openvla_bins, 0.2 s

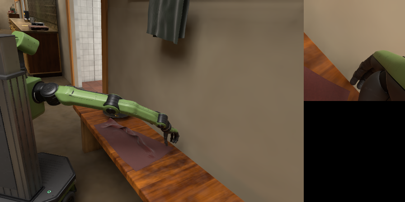R 112 262 1359, 0 93 36, 66 -27 70, 39, tips 15 20 124, 21 73 125, 4 74 125, -13 75 122. Camera 796, 7 -93 -37

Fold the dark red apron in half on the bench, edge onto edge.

127 142 135 123 134 123 104 128 128 128 128 128 128 128 128 128 128 128 128
